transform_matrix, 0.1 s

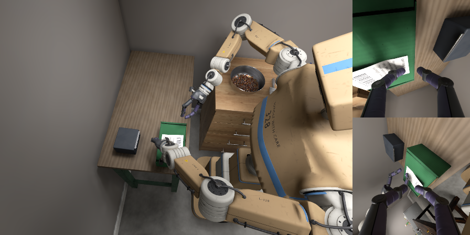R 401 -184 1015, 52 63 -58, -65 -15 -75, 15, tips 0 -16 146, 0 15 146. L 511 -62 952, 26 -54 -80, 95 2 30, 25, tips 0 21 146, 0 -21 147. Base. Camera 430 305 1856, 2 -49 -87, -100 -9 3
right matrix: 0.557 -0.648 0.520 0.401 -0.762 -0.148 0.631 -0.184 -0.332 -0.747 -0.576 1.015; gripper: 0.015; thumb: 0.000 -0.016 0.146; index: 0.000 0.015 0.146
left matrix: 0.142 0.955 0.260 0.511 0.844 0.020 -0.536 -0.062 -0.518 0.296 -0.803 0.952; gripper: 0.025; thumb: 0.000 0.021 0.146; index: 0.000 -0.021 0.147
base: 0.000 0.000 0.000

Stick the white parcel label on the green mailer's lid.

right matrix: 0.558 -0.649 0.517 0.402 -0.760 -0.148 0.633 -0.184 -0.334 -0.746 -0.576 1.015; index: 0.000 0.016 0.146
left matrix: 0.143 0.952 0.270 0.512 0.850 0.022 -0.527 -0.060 -0.507 0.305 -0.806 0.941; gripper: 0.039; thumb: 0.000 0.020 0.146; index: 0.000 -0.035 0.152
